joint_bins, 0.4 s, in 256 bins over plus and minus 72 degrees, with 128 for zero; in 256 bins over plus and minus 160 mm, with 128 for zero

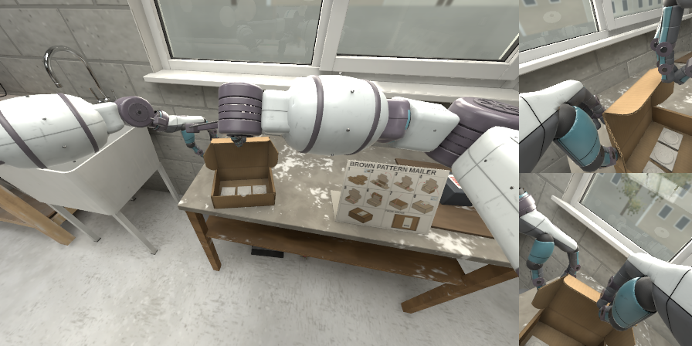R joints 116 32 -84 121 34 -93 85, 725 26 1043, 32 -1 -95, 95 0 32, 0, tips 20 50 152, 30 65 155, 6 65 154. L joints 117 55 -94 97 103 -35 6, 804 147 964, -5 -37 -93, -82 55 -18, 45, tips 21 -26 153, 30 -91 155, 6 -91 154. Torso joints 404. Base. Head -4 43. Camera 230 -6 1360, 73 -5 -68, -7 -100 0

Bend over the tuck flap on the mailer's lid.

118 156 146 126 158 176 89 89 127 105 129 129 154 130 128 147 128 127 128 128 127 129 128 127 97 128 128 128 128 128 128 128 128 128 129 128 128 128 128 128
